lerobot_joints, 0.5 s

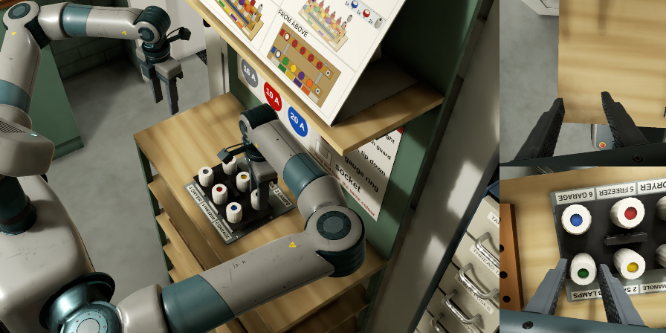R joints 99 19 -96 102 -82 85 100, 565 -20 69, 0 0 -100, 31 95 0, 47. L joints 98 62 -86 115 -82 98 -118, 528 355 116, 0 0 -100, 16 -99 0, 56. Torso joints 636. Base. Camera 54 -696 1202, 37 52 -77, 81 -59 -1
{"right_j1.pos": 99.4, "right_j2.pos": 19.1, "right_j3.pos": -96.4, "right_j4.pos": 101.9, "right_j5.pos": -82.3, "right_j6.pos": 84.9, "right_j7.pos": 100.2, "right_grip.pos": 37, "left_j1.pos": 98.0, "left_j2.pos": 61.9, "left_j3.pos": -86.3, "left_j4.pos": 114.7, "left_j5.pos": -82.4, "left_j6.pos": 97.8, "left_j7.pos": -117.6, "left_grip.pos": 44, "t1.pos": 636.0, "forward.pos": 0.0, "left.pos": 0.0, "turn_left.pos": 0.0}

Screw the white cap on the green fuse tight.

{"right_j1.pos": 97.0, "right_j2.pos": 19.2, "right_j3.pos": -92.9, "right_j4.pos": 101.8, "right_j5.pos": -83.9, "right_j6.pos": 88.1, "right_j7.pos": 30.1, "right_grip.pos": 37, "left_j1.pos": 98.0, "left_j2.pos": 61.9, "left_j3.pos": -86.3, "left_j4.pos": 114.7, "left_j5.pos": -82.4, "left_j6.pos": 97.8, "left_j7.pos": -117.6, "left_grip.pos": 44, "t1.pos": 636.0, "forward.pos": 0.0, "left.pos": 0.0, "turn_left.pos": 0.0}
